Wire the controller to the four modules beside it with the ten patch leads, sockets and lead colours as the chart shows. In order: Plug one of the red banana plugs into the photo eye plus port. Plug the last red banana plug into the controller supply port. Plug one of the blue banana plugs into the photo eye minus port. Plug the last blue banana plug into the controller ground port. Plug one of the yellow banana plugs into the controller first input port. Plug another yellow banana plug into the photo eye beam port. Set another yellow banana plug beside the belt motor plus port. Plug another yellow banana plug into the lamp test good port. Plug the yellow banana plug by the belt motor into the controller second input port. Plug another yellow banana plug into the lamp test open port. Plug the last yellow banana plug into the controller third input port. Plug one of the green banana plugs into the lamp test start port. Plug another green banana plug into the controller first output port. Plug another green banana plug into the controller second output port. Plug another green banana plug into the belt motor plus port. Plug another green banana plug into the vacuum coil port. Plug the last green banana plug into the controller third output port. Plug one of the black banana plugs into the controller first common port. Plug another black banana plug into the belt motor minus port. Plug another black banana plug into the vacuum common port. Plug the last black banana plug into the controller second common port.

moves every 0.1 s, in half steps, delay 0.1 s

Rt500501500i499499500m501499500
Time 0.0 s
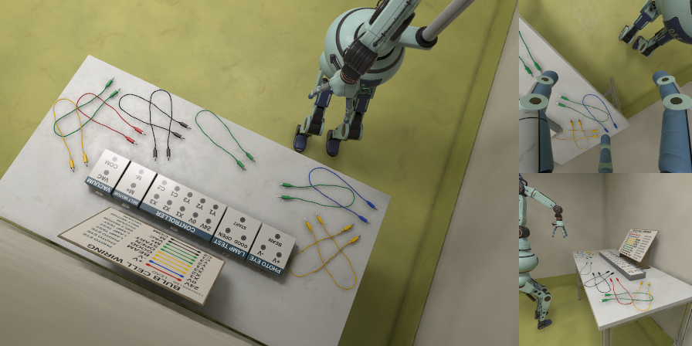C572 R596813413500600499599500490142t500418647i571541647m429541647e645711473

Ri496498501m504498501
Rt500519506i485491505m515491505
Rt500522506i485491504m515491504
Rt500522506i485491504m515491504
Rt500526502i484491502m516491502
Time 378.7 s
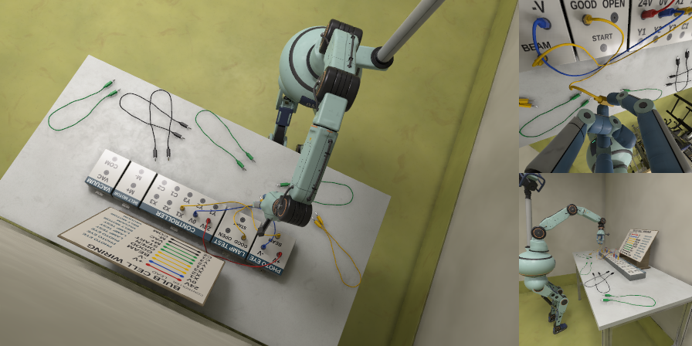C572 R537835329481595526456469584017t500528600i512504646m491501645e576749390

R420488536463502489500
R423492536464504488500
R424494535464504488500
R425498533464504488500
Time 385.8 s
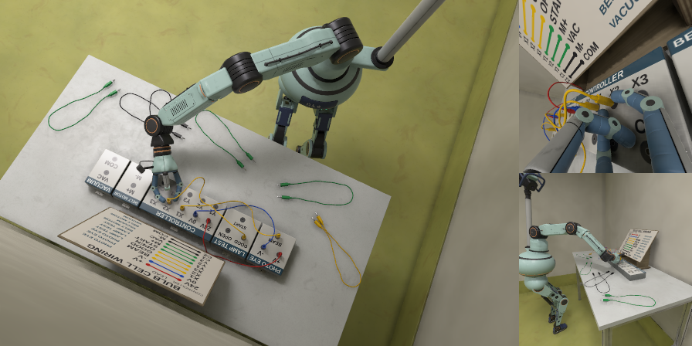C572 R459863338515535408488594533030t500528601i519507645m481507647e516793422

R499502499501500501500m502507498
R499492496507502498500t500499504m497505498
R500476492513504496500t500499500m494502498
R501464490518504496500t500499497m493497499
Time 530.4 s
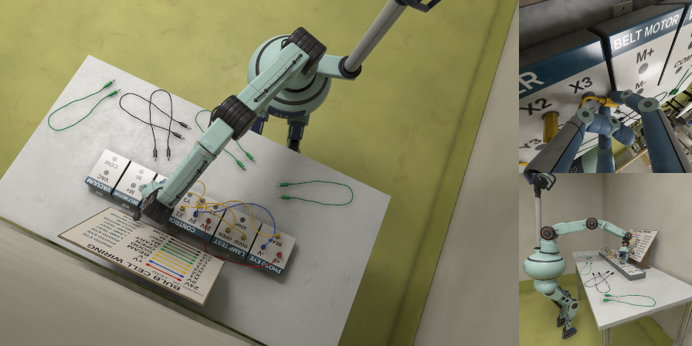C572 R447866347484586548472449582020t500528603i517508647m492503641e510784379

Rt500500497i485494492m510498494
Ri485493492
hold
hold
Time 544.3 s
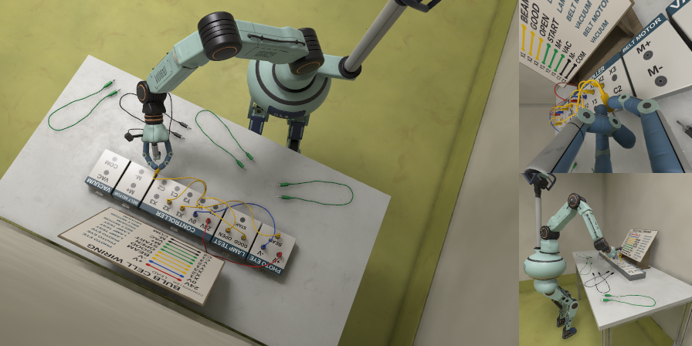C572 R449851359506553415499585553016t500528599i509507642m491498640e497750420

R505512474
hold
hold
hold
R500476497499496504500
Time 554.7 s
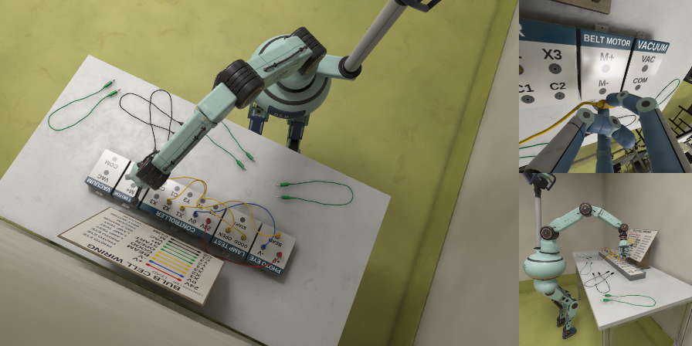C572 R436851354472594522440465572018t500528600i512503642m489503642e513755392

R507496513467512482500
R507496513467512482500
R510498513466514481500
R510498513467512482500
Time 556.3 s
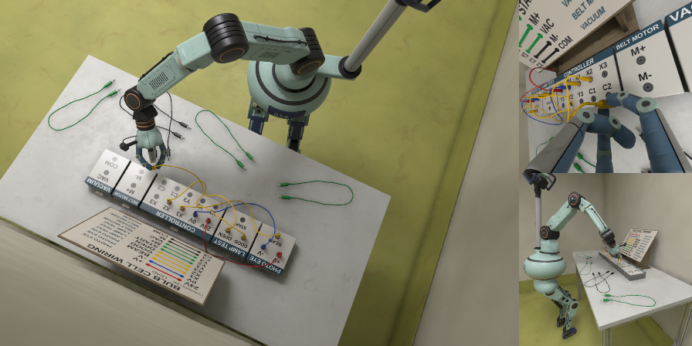C572 R447849361512570429483572568018t500528599i512503642m489503642e500746420

R504518476480506489500
R507524467493502496500
R507516476
hold
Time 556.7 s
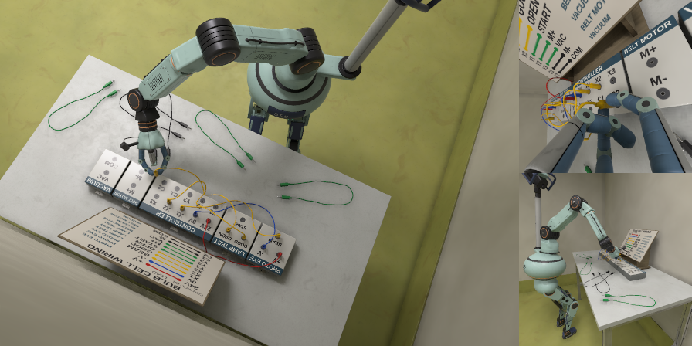C572 R448852356513560421490580559018t500528600i512503642m489503642e497751418

hold
hold
R497502475501502499500
R495504451
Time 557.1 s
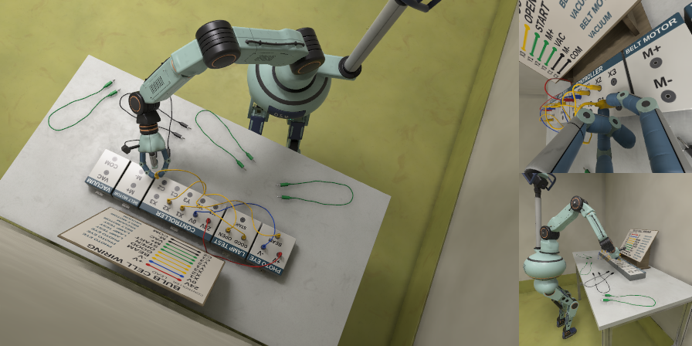C572 R448853355513560421490580559018t500528599i512503642m489503642e497751417

R495508445503502497500
R495510451
R497512463503502500500
R497512475
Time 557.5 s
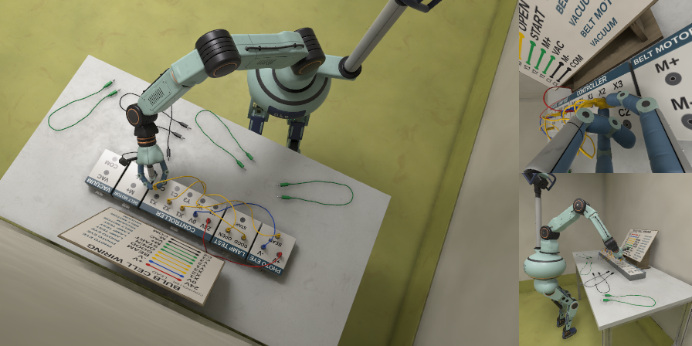C572 R447854344513561422492579561018t500528599i512503642m489503642e497755412

R500508486
hold
hold
hold
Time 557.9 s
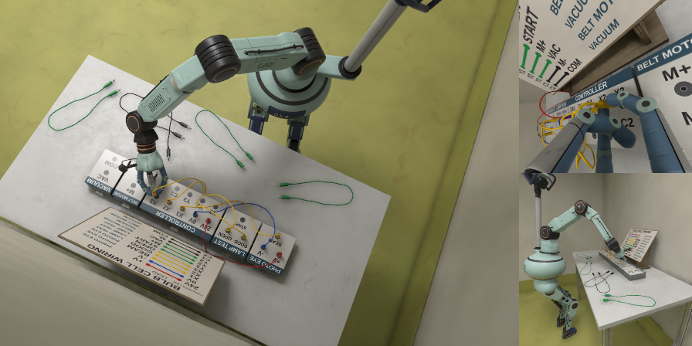C572 R447856341513562422493579561018t500528600i512503642m489503642e497757410

R499504501
R499508501
R499510501
R500508500
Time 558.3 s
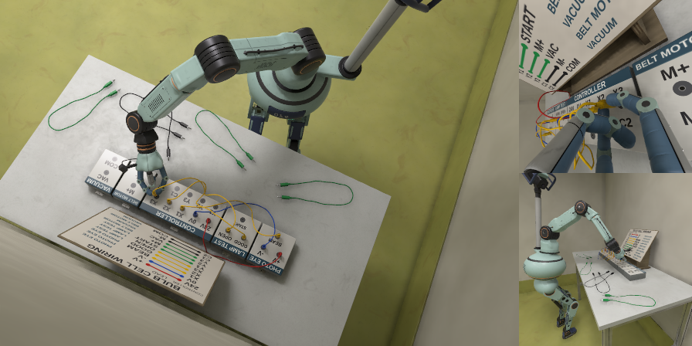C572 R446858341513562422493579561018t500528599i512503642m489503642e496758410

R500508500
R500510500
R500512500
R501510501
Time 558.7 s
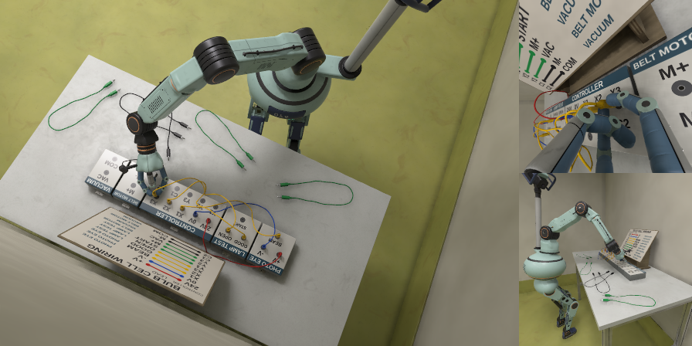C572 R446859341512562422493579561018t500528600i512503642m489503642e496759410

R501506501
R500504500
hold
hold
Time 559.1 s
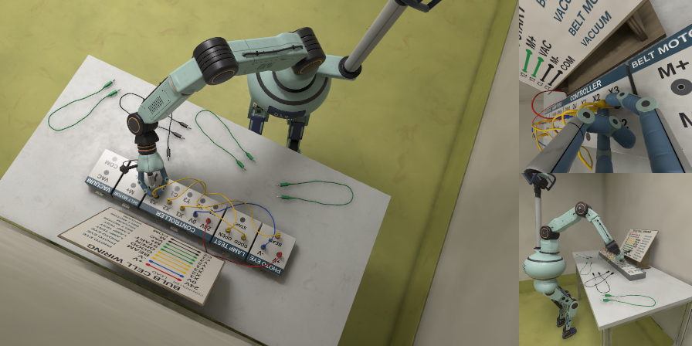C572 R447860341512562422493579561018t500528599i512502642m489502642e496759410

R501502499504498504500
R503504497507496507500
R503508497504496504500
R501510499
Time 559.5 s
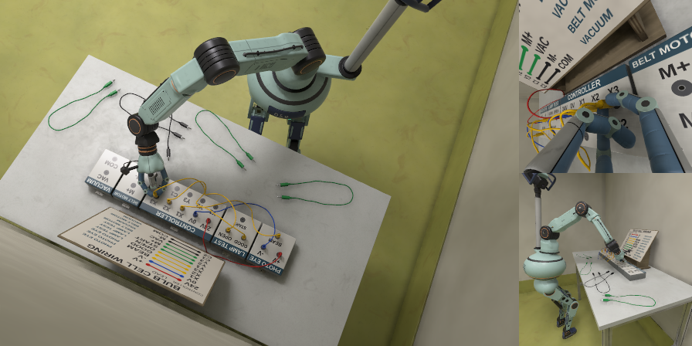C572 R447861341512564424489576563018t500528600i512501642m489501641e496759409

R500510500
hold
hold
Rt500500499i501502499m498502499
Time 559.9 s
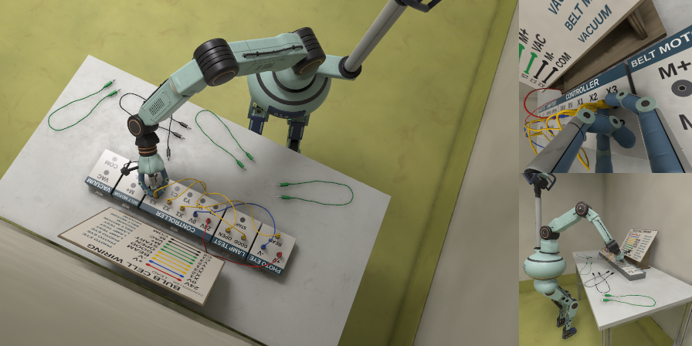C572 R447862341512564425489576563018t500528600i512501642m489501641e496759409

Ri506504499m494503499
Rt500500501m494504499
Ri506504499m494504499
Ri505505502m495505502
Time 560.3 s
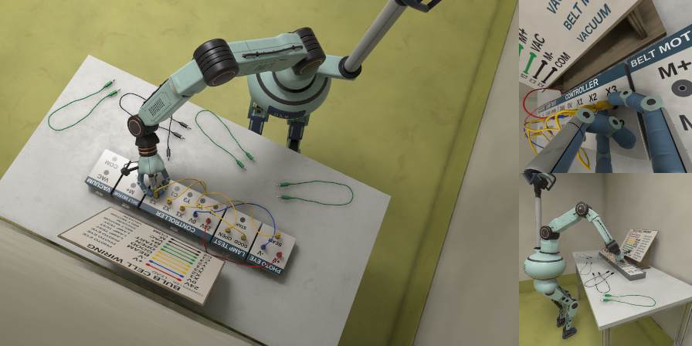C572 R447862341512565425489576564025t500528599i516505641m484504640e496760409

Rt500500501i501503503m500503503
Rt500501502i496501502m504501502
Ri496500502m505500502
Ri497501502m502501502
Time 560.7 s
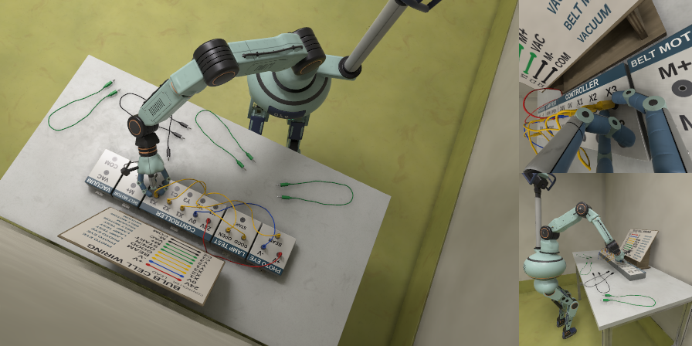C572 R447862341512564425489576563028t500528602i517508643m483508643e496760409

Ri500501503m500501503
Rm499501503
Rm499501502
R500498500
R500488500489500497500
R500476503477500495500
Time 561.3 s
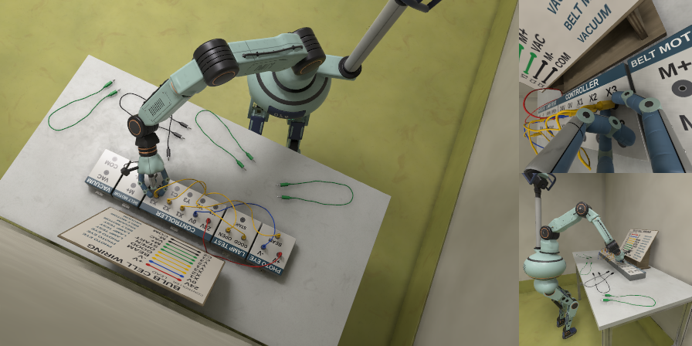C572 R447862341512564425489576563029t500529602i517509646m483509647e496759409

R500472506473502493500
R499472504474502495500
R500484500484500496500
hold
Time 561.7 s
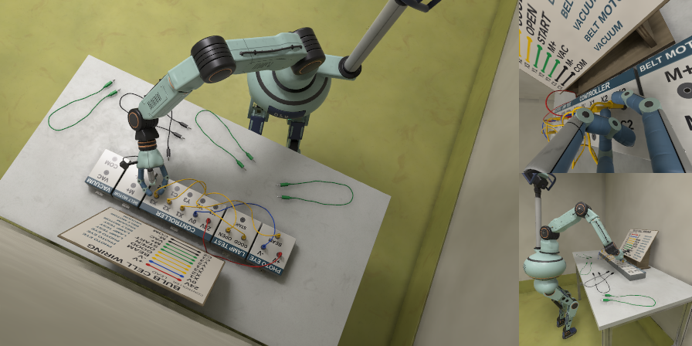C572 R447856341514550414492587549029t500529602i517509646m483509647e494760412

R500500500
hold
Ri494497500m506497500
Ri493496500m507496500
Ri492496499m508495499
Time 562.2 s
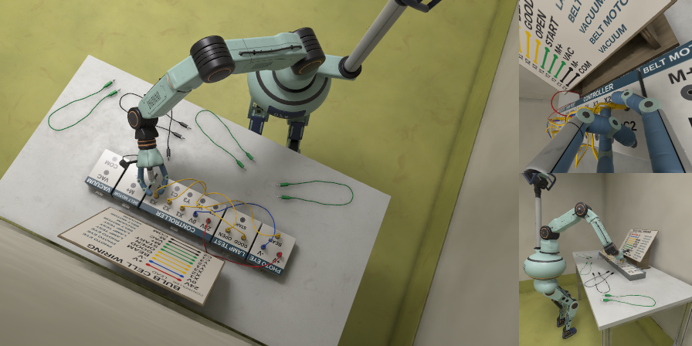C572 R447855341514548413493588547027t500529602i516509647m484509647e493761412

Ri491495497m509495497
hold
Ri490495495m511494495
Rm511495495
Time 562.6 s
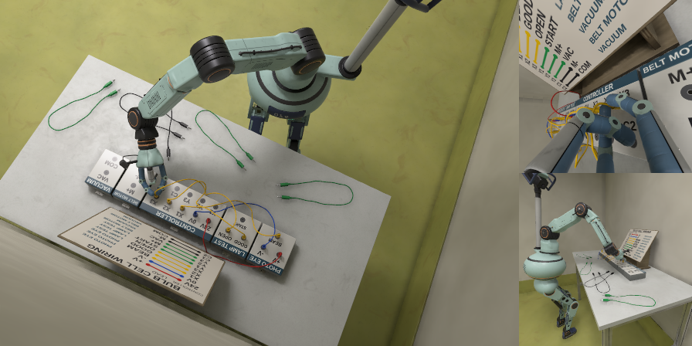C572 R447855341514548413493588547017t500529602i509505646m491505646e493761412

Ri490496496
Ri490497496m509497496
hold
hold
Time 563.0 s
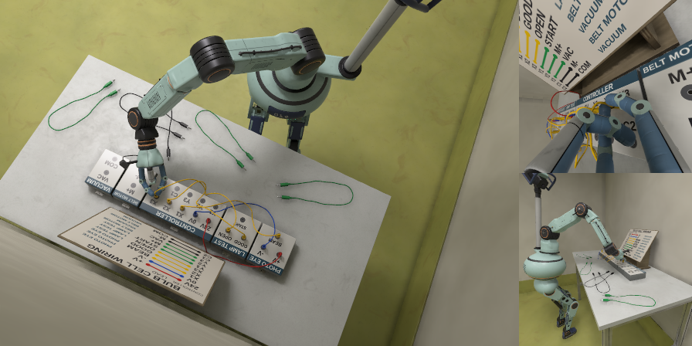C572 R447855341514548413493588547016t500529602i509503647m491503647e493761412

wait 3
R500498500
hold
hold
R499508501
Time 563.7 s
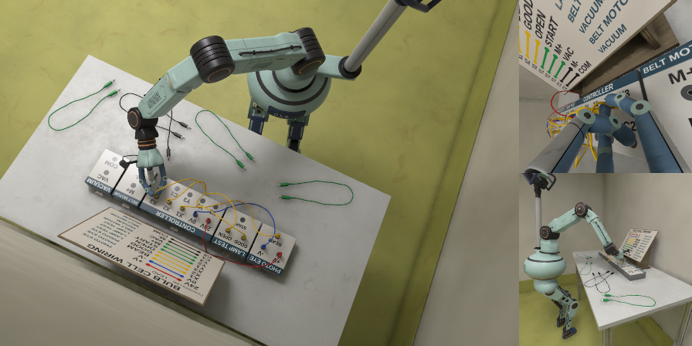C572 R447855341514548413493588547016t500529602i509503647m491504647e493761412

R499518501
R499522501
R500522500
R500522500
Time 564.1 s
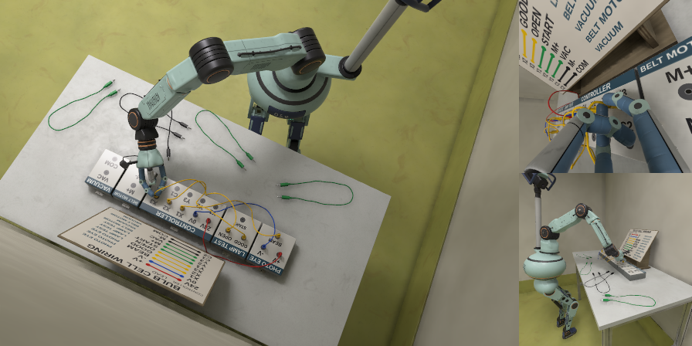C572 R447858341514547413493588547015t500529602i508498645m491498646e492763412

R500524500
R500520503t500499498
Ri491505498
R500510503m510506498
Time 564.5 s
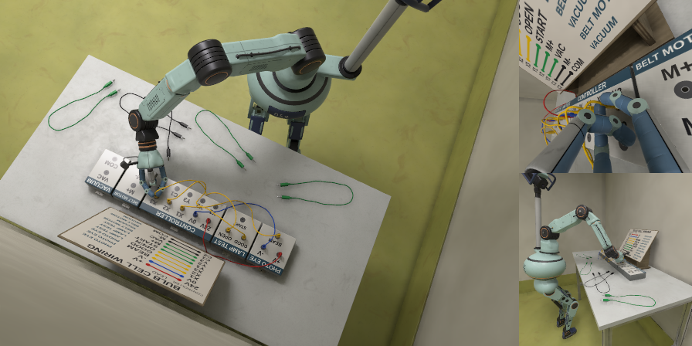C572 R447860342514547413493588546017t500529601i508495644m491495645e491765412

hold
Ri492507498
Rt500500501i492507499
R500506500
R500492500
R500478497
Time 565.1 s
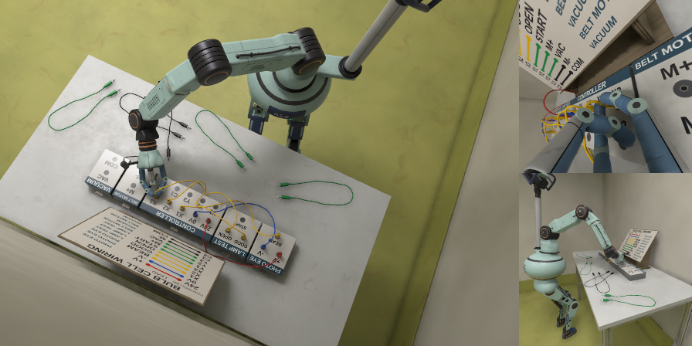C572 R447860342514547413493588547016t500528601i508495644m491495645e491765412

R500480497
Rt500500498m510499496
Ri491496495m510495494
hold
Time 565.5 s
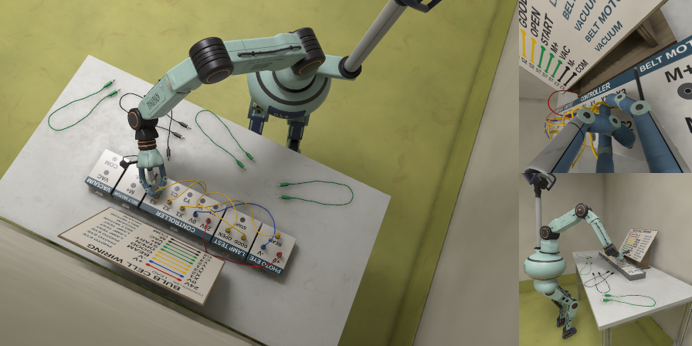C572 R447857341514548413493588547015t500528599i509504647m491503647e493762412

hold
Rt500500501m510496495
R499496501
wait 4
Rt500500499i506504500m494504500
hold
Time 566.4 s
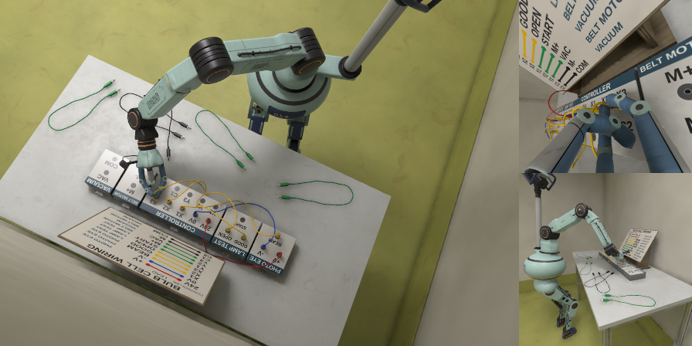C572 R447857341514548413493588547017t500528600i509505647m490504647e493762412

Ri506504500m494504500
Ri507504499m494504499
Rt500500501i507504500m494504500
Ri505503500
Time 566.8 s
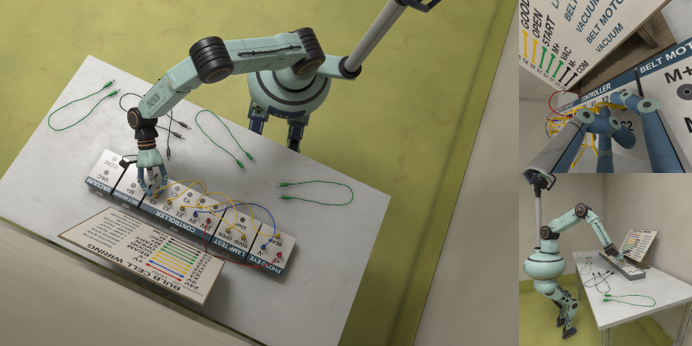C572 R447857342514548413493588547027t500528599i516509646m484508647e493762412

Rt500500502m498502500
Rt500500502
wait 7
R501502499
hold
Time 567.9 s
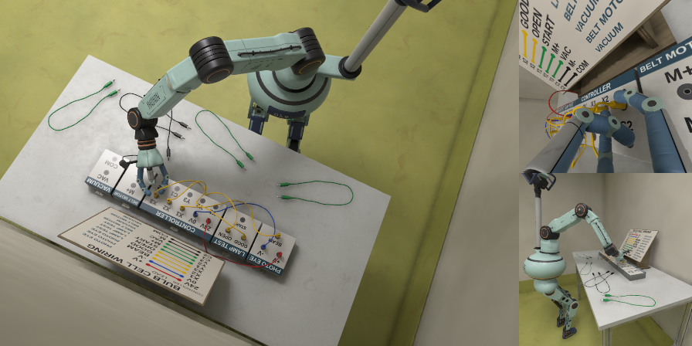C572 R447857342514548413493588547033t500528602i520511647m481511647e493762412

hold
hold
R495484528
R491468558501500501500
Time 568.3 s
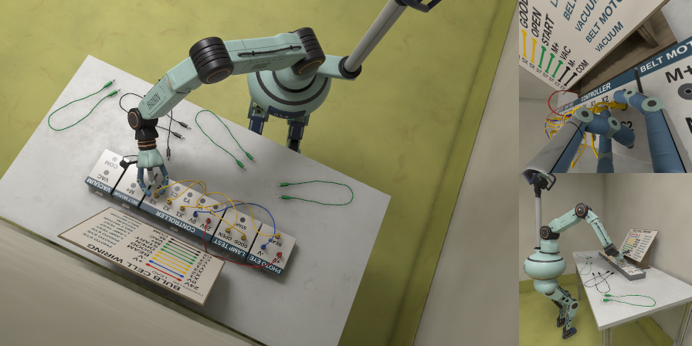C572 R447857342515548413493588547033t500528602i520511647m481511647e493762412

R498454574507496507500
R512446571513490513500
R546446542519484518500
R579452508523482522500
